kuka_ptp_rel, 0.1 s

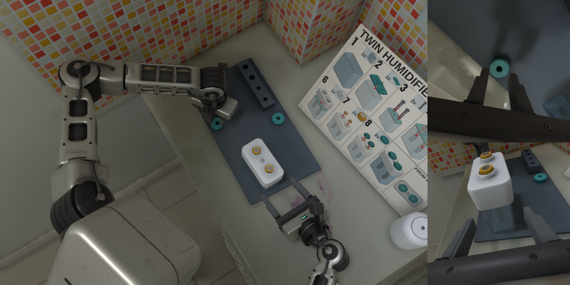R joints 46 1 -56 60 -79 58 -75, 447 175 81, -17 91 -37, 98 18 0, 75. L joints 39 79 -53 102 -101 78 61, 375 432 56, 0 0 -100, 65 -76 0, 30. Torso joints 471. Base. Camera 258 -7 1108, 8 34 -94, 93 -36 -5

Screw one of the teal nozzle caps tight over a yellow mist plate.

R: PTP_REL {A1 0.00, A2 -0.69, A3 -0.18, A4 -0.69, A5 -0.15, A6 -0.31, A7 -0.20}
L: PTP_REL {A1 -0.28, A2 -0.37, A3 -0.20, A4 -0.38, A5 -0.34, A6 -0.42, A7 -0.03}
